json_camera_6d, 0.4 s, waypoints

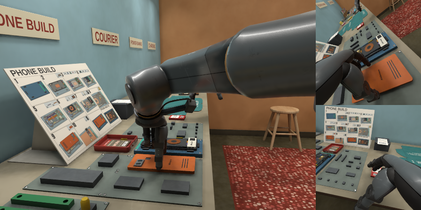R 203 -36 955, -15 94 -30, -94 -4 33, 96, tips 17 -13 122, 29 106 123, 6 107 125, -18 107 121. L 4 132 586, 4 98 21, -3 21 -98, 47, tips 17 -3 123, 27 -89 125, 6 -43 75, -13 -40 67. Base. Camera 1083, -3 -98 -21
{"right": {"position": [0.203, -0.036, 0.955], "rotation": [-0.301, -0.335, -0.893, -0.942, -0.041, 0.333], "gripper": 0.096, "thumb": [0.017, -0.013, 0.122], "index": [0.029, 0.106, 0.123], "middle": [0.006, 0.107, 0.125], "ring": [-0.018, 0.107, 0.121]}, "left": {"position": [0.004, 0.132, 0.586], "rotation": [0.999, -0.030, -0.040, -0.033, 0.209, -0.977], "gripper": 0.047, "thumb": [0.017, -0.003, 0.123], "index": [0.027, -0.089, 0.125], "middle": [0.006, -0.043, 0.075], "ring": [-0.013, -0.040, 0.067]}, "base": [0.000, 0.000, 0.000]}

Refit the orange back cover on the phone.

{"right": {"position": [0.203, -0.036, 0.955], "rotation": [-0.301, -0.335, -0.893, -0.942, -0.041, 0.333], "gripper": 0.096, "thumb": [0.017, -0.013, 0.122], "index": [0.029, 0.106, 0.124], "middle": [0.006, 0.107, 0.125], "ring": [-0.018, 0.107, 0.121]}, "left": {"position": [0.005, 0.137, 0.588], "rotation": [0.999, -0.027, -0.040, -0.033, 0.200, -0.979], "gripper": 0.047, "thumb": [0.017, -0.003, 0.124], "index": [0.028, -0.089, 0.125], "middle": [0.006, -0.043, 0.074], "ring": [-0.013, -0.040, 0.067]}, "base": [0.000, 0.000, 0.000]}
